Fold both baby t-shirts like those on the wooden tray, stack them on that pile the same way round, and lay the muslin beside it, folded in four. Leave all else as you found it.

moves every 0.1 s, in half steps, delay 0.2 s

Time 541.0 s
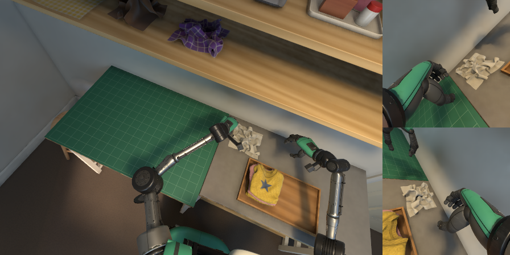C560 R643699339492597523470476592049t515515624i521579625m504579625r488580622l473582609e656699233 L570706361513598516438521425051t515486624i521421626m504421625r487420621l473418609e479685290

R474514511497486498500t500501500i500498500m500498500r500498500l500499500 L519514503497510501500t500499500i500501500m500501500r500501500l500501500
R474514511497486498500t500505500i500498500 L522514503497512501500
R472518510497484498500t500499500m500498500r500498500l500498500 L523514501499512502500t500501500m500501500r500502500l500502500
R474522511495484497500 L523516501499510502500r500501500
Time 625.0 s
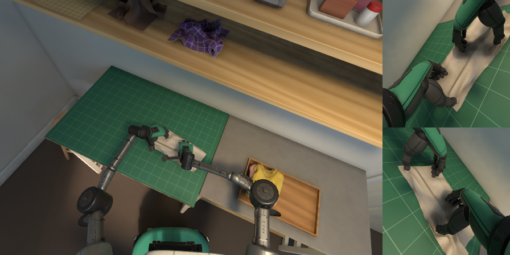C560 R513747344500600501497499600074t515503624i521592625m504592625r487589622l473590609e586675279 L482749363500600500418501442067t515496624i521414626m504414625r487413622l472411609e430699274

R502504501t500513500i500495500m500495500 L497504501t500500501m500501500r500502500l500502500
R502500501i500494500m500495500l500498500 L497500501t500493501i500503500m500502500r500506500l500506500
R502490501t500508500m500495500r500497500l500497500 L497490501t500487501i500506500m500503500
R500476500i500496500m500495500r500495500l500495500 L497476501t500486500i500506500m500503500
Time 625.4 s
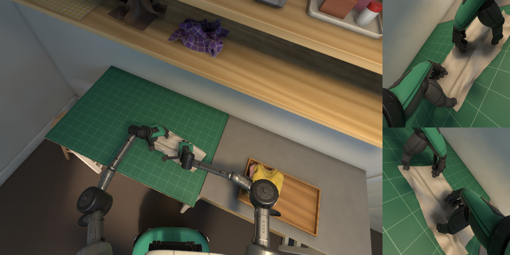C560 R513747345500600501497499600063t515510624i521588625m504589625r488586622l473587609e586675279 L482749363500600500418500442069t515497624i521413626m504414625r487413622l472412610e430699274

R500466500m500495500r500494500l500494500 L498464499i500505500m500504500r500504500l500503500
R500462500t500489500i500505500m500504501r500506500l500506500 L501460498t499507500i500495500m500497500r500494500l500494500
R500464500 L501464498
R500468500l500507499 L500470500
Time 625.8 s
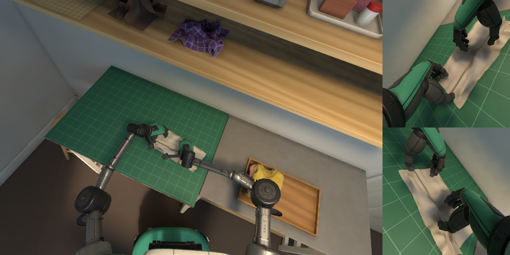C560 R513742345500600501497499600053t515515624i521583625m504583625r488581622l473582609e587673279 L481744363501600500418501442050t516483625i521419626m504418625r487419622l472418609e429698274

R500478500l500502499 L500480500m500498500
L500490500
hold
hold
